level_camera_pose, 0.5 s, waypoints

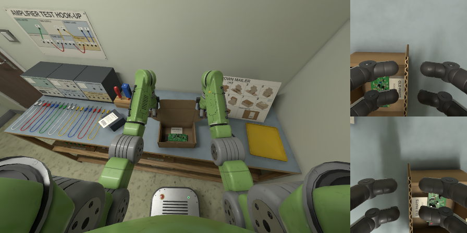R 166 592 444, 0 100 0, -2 0 -100, 22, tips 18 -19 131, 18 19 131, -18 19 130, -18 -19 130. L -134 593 453, 0 100 0, 3 0 100, 22, tips 19 20 131, 18 -19 131, -18 -19 131, -18 19 130. Base. Camera 780, 0 81 58, 100 0 0
R541648361500600500498500400022t500500500i500500500m500500500r500500500 L467648363500600500503500600022t500500500i500500500m500500500r500500500 B500500500

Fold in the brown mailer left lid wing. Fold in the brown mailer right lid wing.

R541648361499600500498500400008t500506500i500491500m500492501r500509501 L467648363499600500502500600008t500494500i500509500m500509500r500491500
